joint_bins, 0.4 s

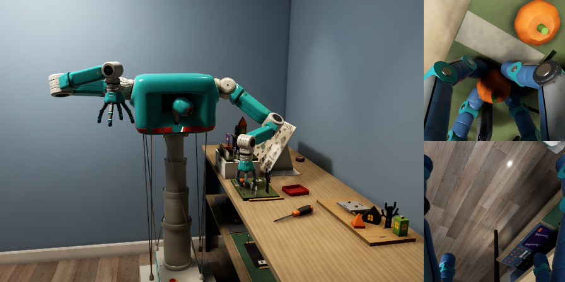R joints 72 75 -47 118 104 -103 -11, 381 -298 364, 0 1 -100, 30 96 1, 126, tips 0 -73 123, 72 0 123, 0 72 123, -72 0 123. L joints 28 51 -49 107 54 -87 33, 371 294 26, -1 2 -100, -95 31 2, 23, tips 0 18 123, 18 0 123, 0 -19 122, -18 0 123. Torso joints 556. Base. Camera 2032 -249 658, -95 21 -23, 22 98 0

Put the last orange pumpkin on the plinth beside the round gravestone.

128 128 128 128 128 128 128 255 128 128 128 128 128 128 128 128 128 128 128 128 128 128 128 128 128 128 128 48 128 130 128 131 128 129 129 124 129 125 128 129 128 128 128 128
